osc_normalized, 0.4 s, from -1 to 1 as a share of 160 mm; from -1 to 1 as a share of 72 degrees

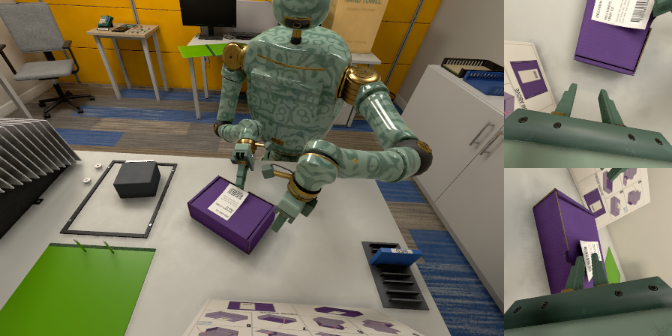R 504 27 861, 85 35 -39, 42 -2 91, 14. L 596 208 912, 13 -23 -97, -99 1 -13, 40. Base. Camera 936 306 1409, -64 -35 -68, -51 86 4

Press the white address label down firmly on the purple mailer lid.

[-0.053, 0.004, 0.005, 0.000, 0.000, 0.000, 0.74, 0.000, 0.000, 0.000, 0.000, 0.000, 0.000, 0.27, 0.000, 0.000, 0.000]
